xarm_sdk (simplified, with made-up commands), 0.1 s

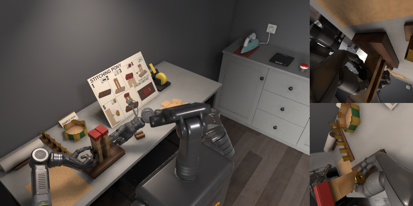R 478 -60 105, -7 100 -1, 63 4 -78, 28, tips 15 25 124, 24 69 125, 6 68 125, -10 40 66, -21 39 59. L 475 41 106, 7 -100 0, 77 5 64, 29, tips 15 -25 124, 24 -69 125, 6 -69 125, -10 -41 66, -21 -39 59. Base. Camera -267 414 1000, 54 -57 -61, -73 -69 0
right.set_servo_cartesian([477.8, -60.4, 104.6, -90.5, -39.1, 4.1])
right.set_gripper_position(252)
right.move_thumb(14.9, 24.8, 124.1)
right.move_index(23.7, 68.6, 125.2)
right.move_middle(6.0, 68.0, 125.3)
right.move_ring(-9.9, 39.9, 66.0)
right.move_little(-21.3, 39.0, 59.3)
left.set_servo_cartesian([474.6, 40.6, 105.6, 90.3, 50.1, 4.0])
left.set_gripper_position(255)
left.move_thumb(14.8, -25.0, 124.0)
left.move_index(24.0, -68.9, 125.1)
left.move_middle(6.5, -68.6, 125.3)
left.move_ring(-9.5, -40.6, 65.9)
left.move_little(-21.3, -39.2, 59.2)
base.move(0.0, 0.0, 0.0)

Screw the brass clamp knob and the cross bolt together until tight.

right.set_servo_cartesian([477.9, -59.0, 103.8, -90.0, -35.4, 3.8])
right.set_gripper_position(197)
right.move_thumb(15.4, 31.4, 122.6)
right.move_index(23.2, 65.1, 124.7)
right.move_middle(6.0, 64.6, 124.3)
right.move_ring(-9.7, 40.4, 65.1)
right.move_little(-21.1, 39.1, 59.7)
left.set_servo_cartesian([474.7, 41.1, 105.4, 90.3, 46.8, 4.0])
left.set_gripper_position(207)
left.move_thumb(15.3, -31.3, 122.5)
left.move_index(23.0, -66.5, 124.7)
left.move_middle(6.5, -65.2, 124.3)
left.move_ring(-9.9, -40.6, 65.5)
left.move_little(-21.3, -38.7, 58.6)
base.move(0.0, -0.2, 0.0)
